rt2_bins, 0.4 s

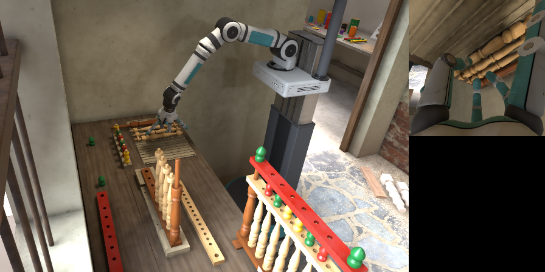R 672 -93 86, 1 -37 -93, 2 -93 37, 39, tips 0 -28 147, 113 -37 129, 16 22 147, -16 22 147, -111 -36 131. Base. Camera 1140 1407 1004, -36 -77 -52, -92 38 7

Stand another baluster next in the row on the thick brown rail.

0 126 126 127 130 127 124 192 128 128 128 128 128 128 128 128 128 128 128 128 128 128 128 128 128 128
